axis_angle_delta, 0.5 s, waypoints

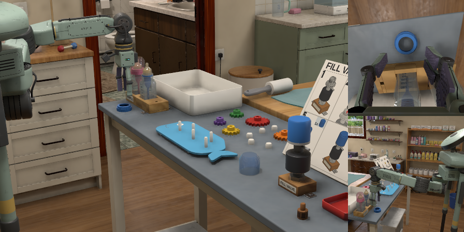R 742 121 79, 0 0 -100, 37 93 0, 70. Base. Camera -526 -1540 642, 64 71 -31, 73 -68 -3

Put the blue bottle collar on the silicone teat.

position: -1.1 0.4 -5.9
base: 0.0 0.0 0.0
